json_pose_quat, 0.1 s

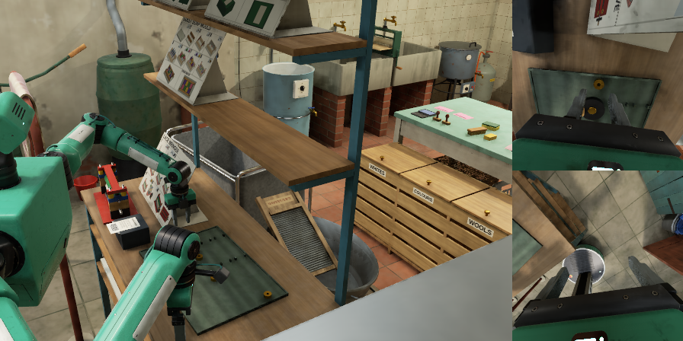R 506 -278 1186, 0 0 -100, 0 -100 0, 110. L 420 517 958, -1 0 -100, 91 41 -1, 40. Base. Camera 621 -1097 1957, 5 90 -44, 100 -5 0
{"right": {"position": [0.506, -0.278, 1.186], "rotation": [0.001, 1.000, 0.000, -0.001], "gripper": 0.110}, "left": {"position": [0.420, 0.517, 0.958], "rotation": [0.003, -0.541, -0.841, 0.004], "gripper": 0.040}, "base": [0.000, 0.000, 0.000]}

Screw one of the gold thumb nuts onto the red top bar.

{"right": {"position": [0.506, -0.279, 1.186], "rotation": [0.000, 1.000, 0.000, 0.000]}, "left": {"position": [0.423, 0.516, 0.946], "rotation": [0.000, -0.549, -0.836, 0.003]}}
